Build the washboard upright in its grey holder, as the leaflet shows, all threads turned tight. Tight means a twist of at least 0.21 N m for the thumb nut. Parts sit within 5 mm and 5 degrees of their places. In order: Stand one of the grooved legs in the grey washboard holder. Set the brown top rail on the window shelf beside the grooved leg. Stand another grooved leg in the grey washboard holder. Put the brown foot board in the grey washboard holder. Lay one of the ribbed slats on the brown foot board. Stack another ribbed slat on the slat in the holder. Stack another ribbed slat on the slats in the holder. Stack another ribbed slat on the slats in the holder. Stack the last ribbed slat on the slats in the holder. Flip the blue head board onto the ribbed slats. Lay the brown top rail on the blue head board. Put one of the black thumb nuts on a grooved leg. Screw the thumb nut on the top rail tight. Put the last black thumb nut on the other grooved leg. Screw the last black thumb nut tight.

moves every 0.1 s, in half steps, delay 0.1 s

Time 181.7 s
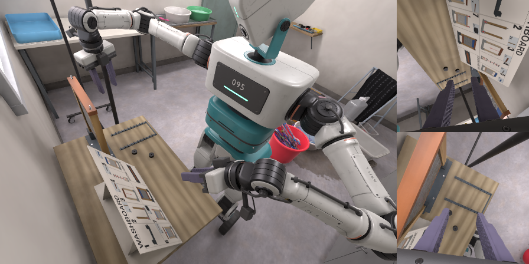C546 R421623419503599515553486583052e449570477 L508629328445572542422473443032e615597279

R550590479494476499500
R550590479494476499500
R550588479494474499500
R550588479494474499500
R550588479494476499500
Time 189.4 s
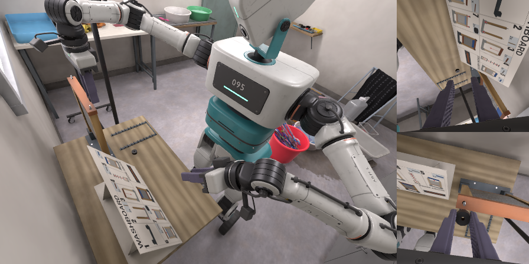C546 R421610384500600500433500574025e443559454 L508629328445572542422473443032e615597279

hold
R500500500
R498500498
R493502495498496500500
R491506491498494500500
R486510488500492502500
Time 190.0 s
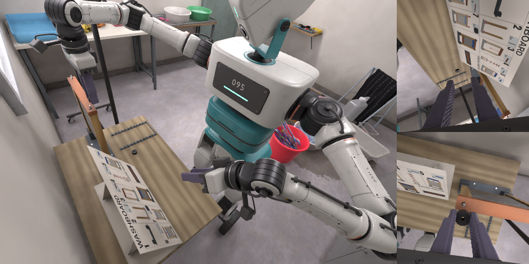C546 R420611384500600500432500574025e443559454 L508629328445572542422473443032e615597279

R484512486500490502500
R489510489
R496506497
hold
R500502500
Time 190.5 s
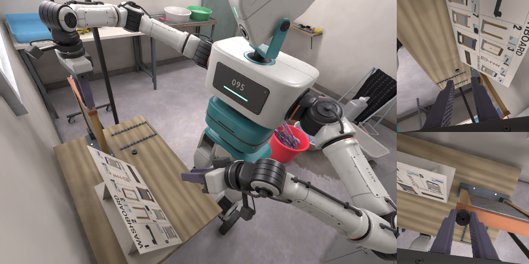C546 R417613381500600500428500570025e442560451 L508629328445572542422473443032e615597279

hold
hold
hold
R500504500
R500508500
R500510500
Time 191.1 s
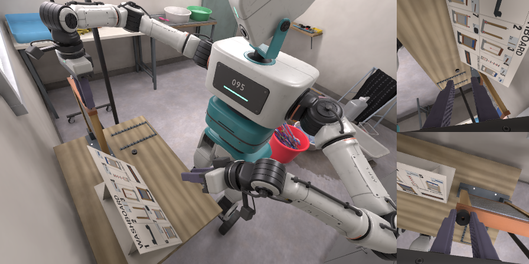C546 R417614381499600500428500570025e442560451 L508629328445572542422473443032e615597279

R500510500
R500514500
R500518500
R498502500
R498502502
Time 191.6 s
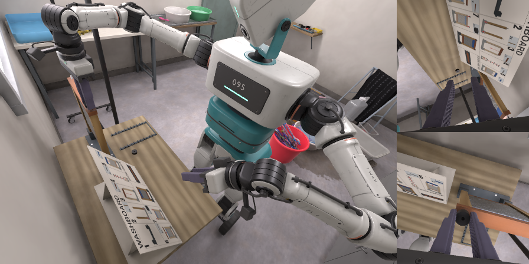C546 R417614381499600499428500570025e442561452 L508629328445572542422473443032e615597279

hold
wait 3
R500500500
R502498500
R502496500
R502496500
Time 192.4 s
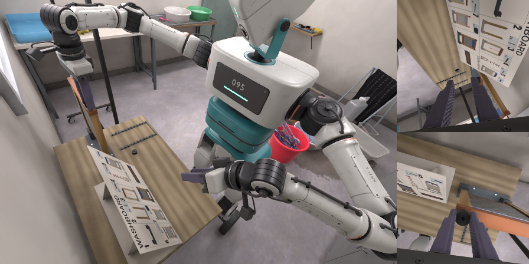C546 R417614381500600500428500570025e442561451 L508629328445572542422473443032e615597279

R502500500
R502504500
R500506500
R500506500
R500506500
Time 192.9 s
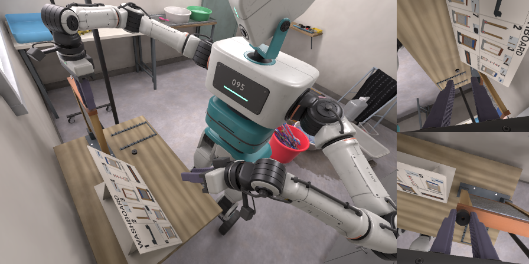C546 R418615381499600500428500570025e442561452 L508629328445572542422473443032e615597279

R500506500
R500508500
R500508500
R500506500
hold
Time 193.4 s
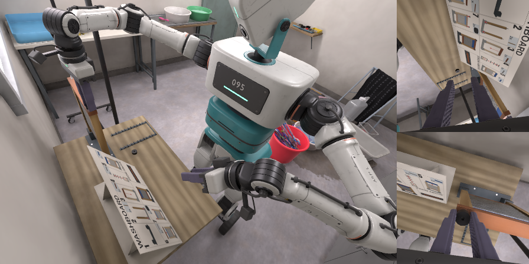C546 R418617381499600500428500570025e442562452 L508629328445572542422473443032e615597279

hold
hold
R500500500498544500500
R500502500498590500500e502492504
R500502500498608500500
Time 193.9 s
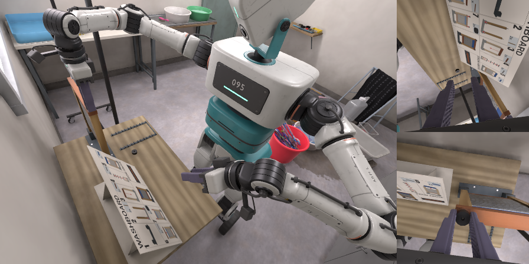C546 R418617382500600500446500584025e442562452 L508629328445572542422473443032e615597279

R500502500498608498500
R498502498498608498500
R498502498498610498500e502492500
R500502498498610500500
R500502500498608500500
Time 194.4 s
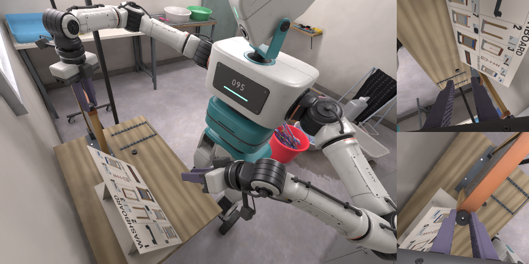C546 R418617382500600500544500590025e443560452 L508629328445572542422473443032e615597279

R500502500498608498500e500496502
R500502500498610498500
R500502498498610500500e502490502
R500502498498608500500
R500502498498608498500
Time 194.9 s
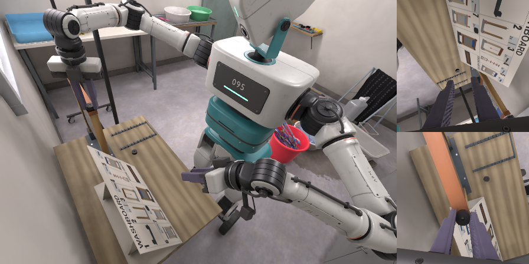C546 R418617382499600500600501509025e443558452 L508629328445572542422473443032e615596279

R498502500498610498500e502494502
R500502500498610500500
R500500500498608500500
R500500500498608500500e502492502
R498500498498610498500
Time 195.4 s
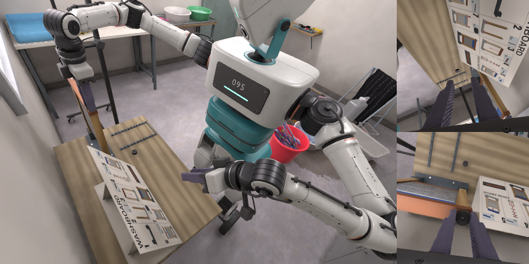C546 R418617382500600500560500420025e444557452 L508629328445572542422473443032e615597279

R500500498498608500500e504490499
R500500500498608500500
R500500500498608500500
R500500500498608500500e504486501
R500500498498610500500
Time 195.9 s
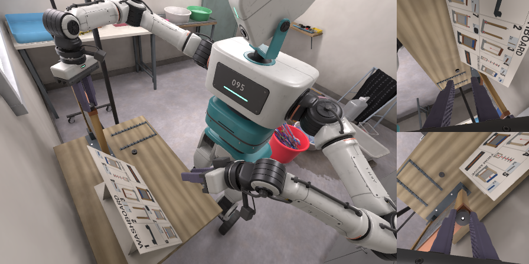C546 R418617382500600500463500407025e444555452 L508629328445572542422473443032e615597279

R500500498498610500500
R500500498498608500500
R500500500498602500511e504490501
R500500500498564500500
R500500500498522500500
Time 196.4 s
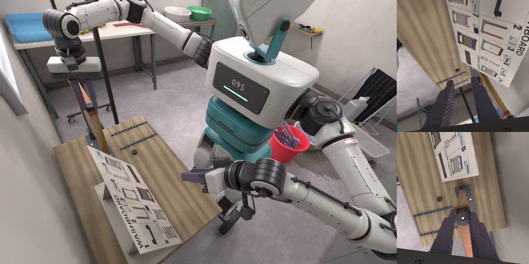C546 R418617382500600500403500477025e445552452 L508630328445572542422473443032e615597279

hold
hold
R500500500500500500500
R500500500500492500500
R500500500500454500500
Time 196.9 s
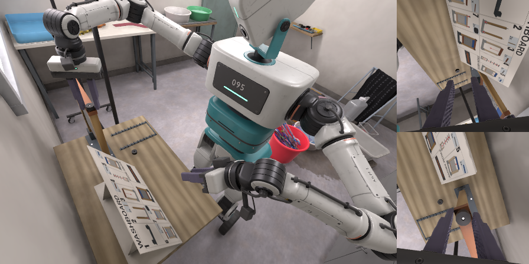C546 R418617382500600500402500481036e445551452 L508629328445572542422473443032e615597279

R500498500500414500500
R498498500500394500500e498506500
R498500500500390502500
R500500500500390502500
R502500500500390500500e496508499
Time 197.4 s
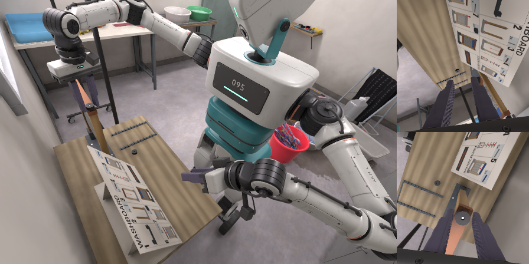C546 R418617381499600499450499414036e445553452 L508629328445572542422473443032e615597279

R500500500500390500500
R500502500500390502500
R500502500500390502500e498506498
R500500500502392500500
R500498500502392500500
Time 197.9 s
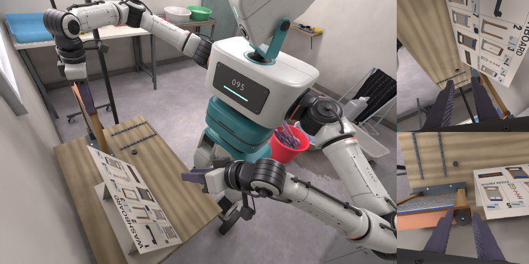C546 R418617382500600499548499413036e444556452 L508630328445572542422473443032e615597279

R500500500500390502500e498506500
R498500500500390502500
R500500500500390500500
R500500500500390500500e498504500
R500500500500390502500
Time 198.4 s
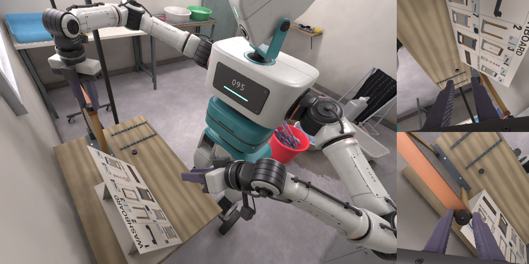C546 R418617381500600499600500497036e443558452 L508629328445572542422473443032e615597279

R500500500500390502500
R500502500500390500500e498508498
R500500500500390500500
R500498500500390502500
R500500500500390502500e500500500
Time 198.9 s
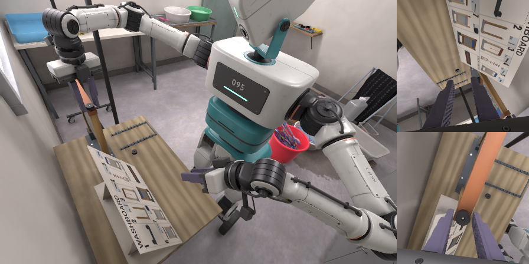C546 R418617381500600499554501584036e443560452 L508630328445572542422473443032e615597279

R500500500500392500500
R500500500500392500500
R500502500500390502500
R500500500500390502500e500500502
R500500500500398500500
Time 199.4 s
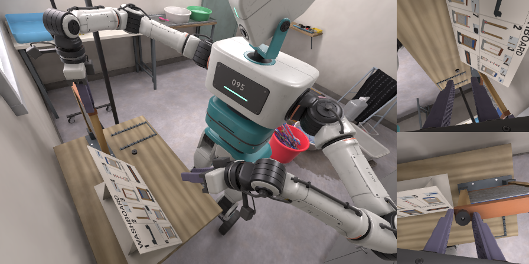C546 R418617381499600499455500589036e442562452 L508629328445572542422473443032e615597279

R500498500500436500500
R500500500500476500500
R500500500
hold
R500500500500502500464
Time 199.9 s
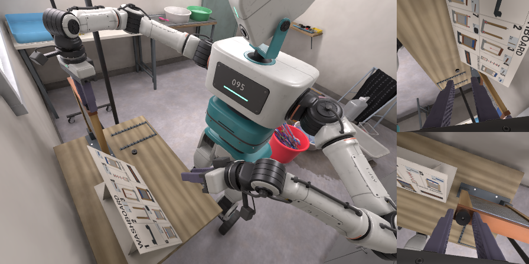C546 R418617381500600499424500565036e442562452 L508629328445572542422473443032e615597279

hold
hold
hold
hold
hold
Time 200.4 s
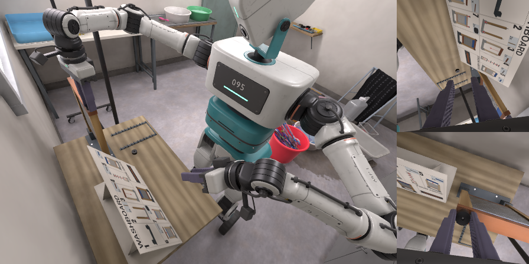C546 R418617381500600499425500566026e442562452 L508629328445572542422473443032e615597279

R500500500500508500500
R500500500500546500500
R500500500500586500500
R500500500500606500500e502492500
R500500500500610498500
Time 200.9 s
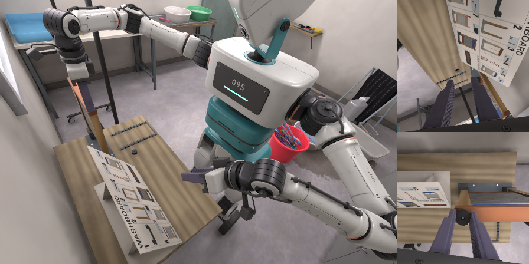C546 R418617381499600499460500592026e442562452 L508629328445572542422473443032e615597279

R500500500500610498500
R500500500500610498500e502492500
R500500500500610500500
R500500500500610500500
R500500500500610500500e502492500
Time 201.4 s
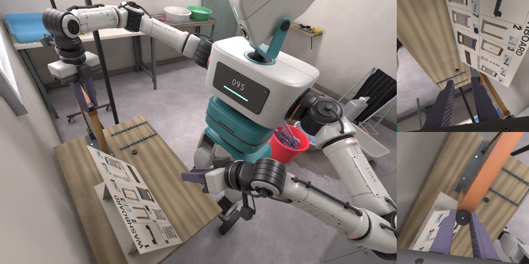C546 R418617382500600500558501581026e443560452 L508629328445572542422473443032e615597279

R500500500500610498500
R500500500500610498500
R500500500500610500500e504490501
R502500500500610500500
R500500500498610498500
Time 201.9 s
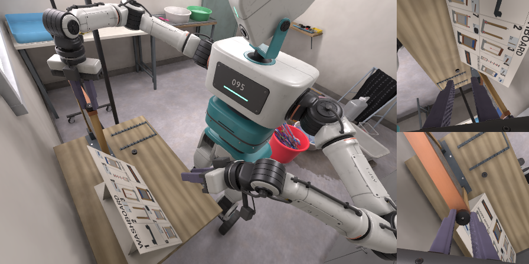C546 R418617382499600500600501492026e443558452 L508630328445572542422473443032e615597279

R500500500498610498500e502492502
R500500500500610498500
R502500498500610498500
R500500500498610498500e504488503
R500498500498610500500
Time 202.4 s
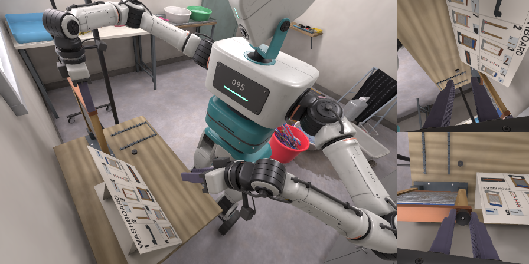C546 R418617381500600500544500410026e444556452 L508629328445572542422473443032e615597279

R500498500498610500500
R500498498498610498500
R500498498498610498500e504490499
R500498498498610500500
R502498500500610500500
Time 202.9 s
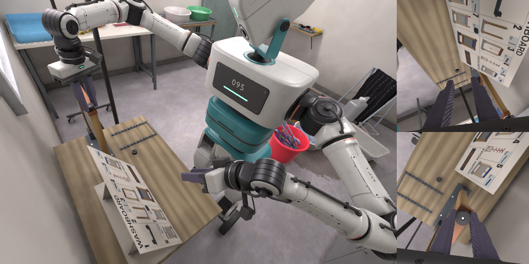C546 R418617382500600500445500417026e445554452 L508630328445572542422473443032e615597279

R500498500500610500500e504488501
R500498500498604500510
R500498500498564500500
R500498500500522500500
R500498500500504500500
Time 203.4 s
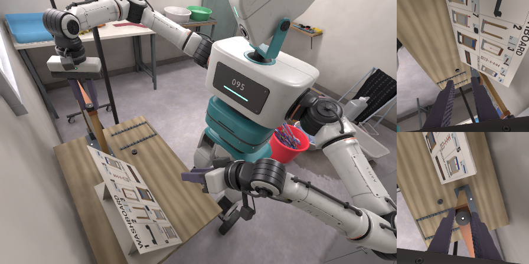C546 R418617381500600499402500482036e445552452 L508629328445572542422473443032e615597279

R500502500500492500500
R500502500500454500500
R500502500500414500500e498506500
R500500500500394502500
R500500500500390502500
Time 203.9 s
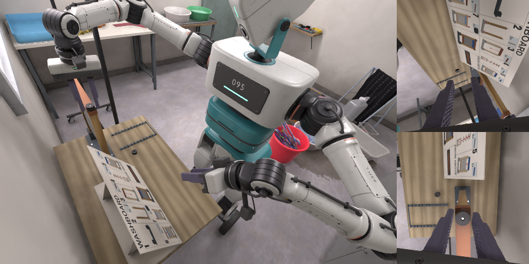C546 R418617381500600499418499442036e445552452 L508630328445572542422473443032e615597279

R500500502502390500500e498508500
R500500500502390500500
R500498498500390500500
R500500500500390500500e498506502
R500500502500390502500
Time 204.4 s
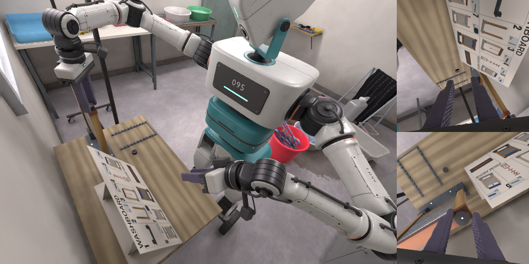C546 R418617381500600499508499400036e444555452 L508629328445572542422473443032e615597279

R500500500500390502500
R500502500500392500500e498506500
R498500500500392500500
R500498500500390502500
R500500500500390502500
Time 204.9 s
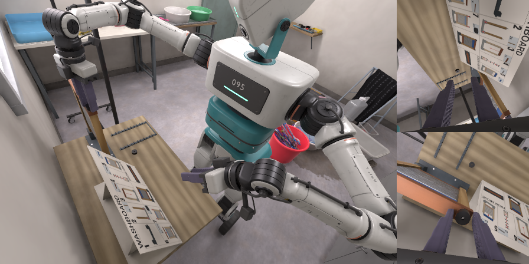C546 R417617381500600499590500456036e443557452 L508629328445572542422473443032e615597279

R500502500502390500500e500504498
R500500500500390500500
R500498498500390502500
R500500500500390502500e498504500
R500502500500390502500
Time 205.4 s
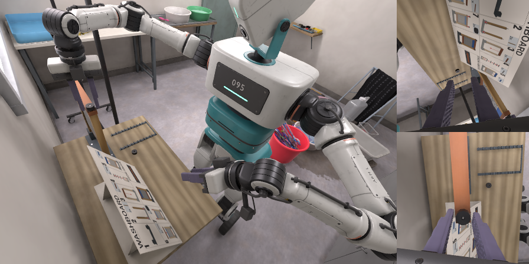C546 R418617381500600500584501554036e443560452 L508629328445572542422473443032e615597279

R500500500500390500500
R500500502500390500500e500502502
R500500500500390502500
R500500500500390502500
R500500500500392500500
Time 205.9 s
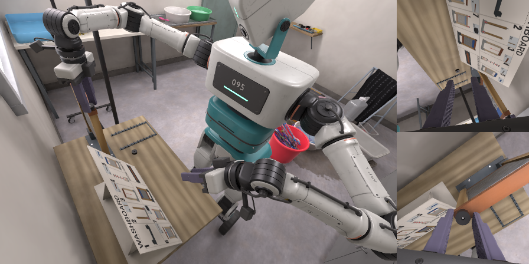C546 R418617381500600500496500600036e442560452 L508629328445572542422473443032e615597279

R500500500500392500500e500500500
R500500500500398500500
R500498500500436500500
R500500500500476500500
hold
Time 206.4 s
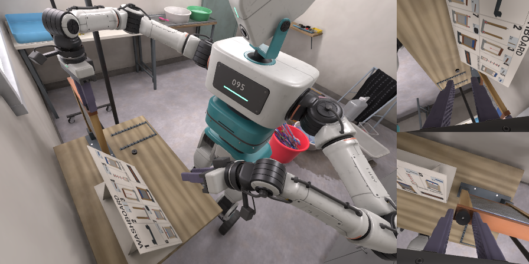C546 R418617381500600499426500567036e442562452 L508629328445572542422473443032e615597279

hold
R500500500500502500464
hold
hold
hold
hold
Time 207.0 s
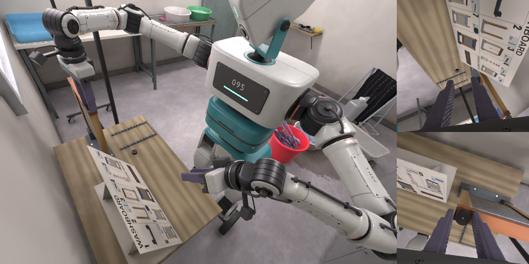C546 R418617381500600499425500567028e442562452 L508629328445572542422473443032e615597279

hold
R500500500500508500500
R500500500500546500500
R500500500500586500500
R500500500500606500500e502492500
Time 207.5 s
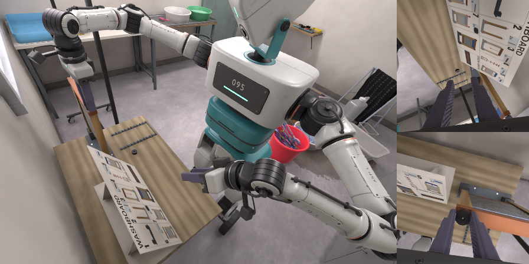C546 R418617381500600499436500577027e442562452 L508629328445572542422473443032e615597279

R500500500500610500500
R500500500500610500500
R500500500500610498500e502492500
R500500500500610498500
R500500500500610500500
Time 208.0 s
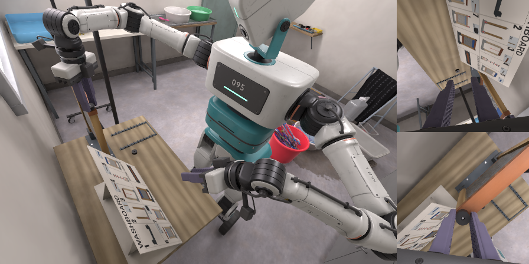C546 R418617382500600500532500595027e443560452 L508629328445572542422473443032e615597279

R500500500500610500500e502492500
R500500500500610498500
R500500500498610498500
R502500500498610500500e502492502
R500500500500610498500
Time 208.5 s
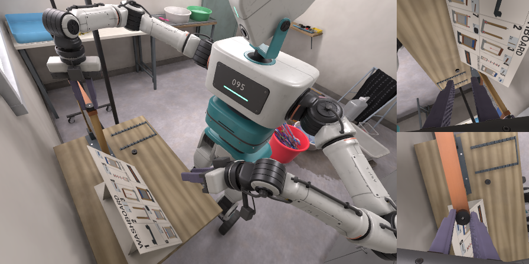C546 R418617382500600500598501521027e443559452 L508629328445572542422473443032e615597279

R500500498500608498500
R500500500500610498500e504488499
R502500500498610498500
R502500500498610498500
R500500498498610498500
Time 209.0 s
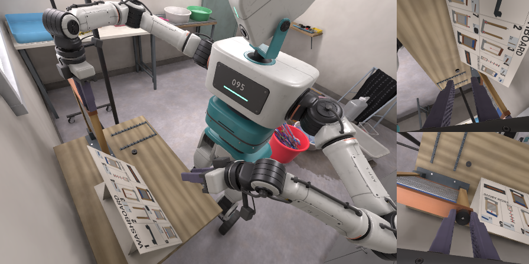C546 R418617382499600500568500427027e444556452 L508630328445572542422473443032e615597279

R500500498498610498500e504490501
R500500500498610498500
R500500500498610500500
R500500498498610500500e504488503
R500500498498610500500
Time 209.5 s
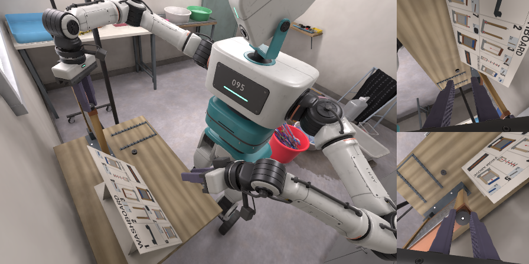C546 R418617382500600500472500404027e444555452 L508629328445572542422473443032e615597279

R500500498498610500500
R500500500498610500500
R500500500498602500510e504490503
R500500500498564500500
hold
